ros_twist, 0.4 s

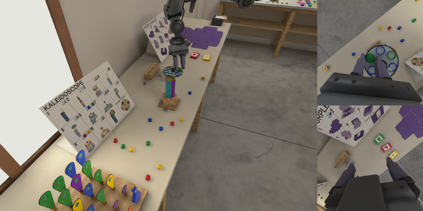R 479 -204 372, 16 -10 -98, -56 -83 -1, 94. L 357 259 222, -23 26 -94, 75 66 0, 30. Base. Camera 105 1159 778, 29 -68 -67, -92 -38 -1

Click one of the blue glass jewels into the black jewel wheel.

right_twist: {linear: {x: 0.000, y: 0.000, z: 0.000}, angular: {x: 0.00, y: 0.00, z: 0.00}}
right_gripper: {position: 0.094}
left_twist: {linear: {x: -0.032, y: -0.038, z: 0.061}, angular: {x: -0.09, y: -0.08, z: 0.11}}
left_gripper: {position: 0.038}
cmd_vel: {linear: {x: 0.000, y: 0.000}, angular: {z: 0.000}}
